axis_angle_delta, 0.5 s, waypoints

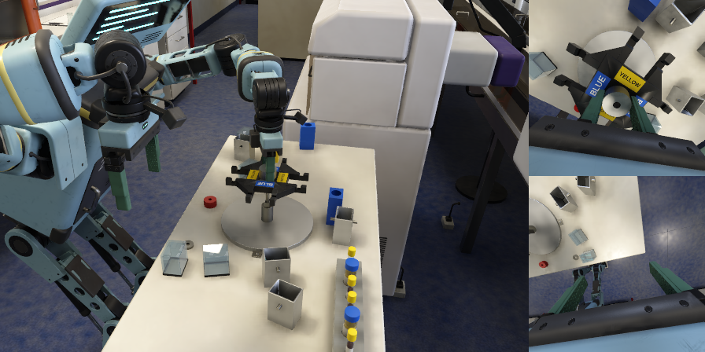R 381 -398 336, 0 0 -100, 0 -100 0, 110. L 535 -29 163, 0 1 -100, 35 -94 -1, 43. Base. Camera 695 -970 727, -15 84 -52, 98 18 1

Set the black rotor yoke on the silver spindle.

right position: -0.1 0.0 0.0
left position: 0.0 0.2 -1.5; gripper: 3.4
base: 0.0 0.0 0.0
